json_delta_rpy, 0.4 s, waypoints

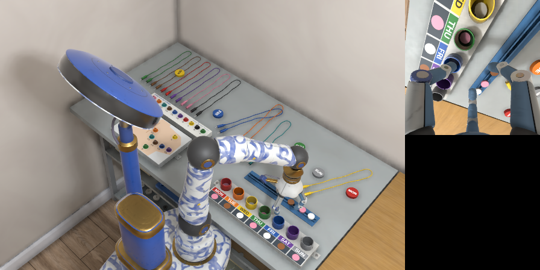R 334 -176 81, -1 1 -100, 100 -1 -1, 68, tips 0 -42 147, 36 21 147, -36 21 147. Base. Camera -616 -625 1487, 52 46 -73, 68 -74 2

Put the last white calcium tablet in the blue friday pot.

{"arm": {"position": {"x": 69.3, "y": -73.7, "z": -14.9}, "rotation": {"roll": -0.1, "pitch": -0.3, "yaw": -0.7}, "grip": 0.50, "thumb": {"thumb_x": 0.0, "thumb_y": -1.1, "thumb_z": 0.0}, "index": {"index_x": 1.6, "index_y": 0.9, "index_z": -0.1}, "middle": {"middle_x": -0.5, "middle_y": 0.3, "middle_z": -0.1}}, "base": {"forward": -0.1, "left": 0.1, "turn_left": 0.0}}
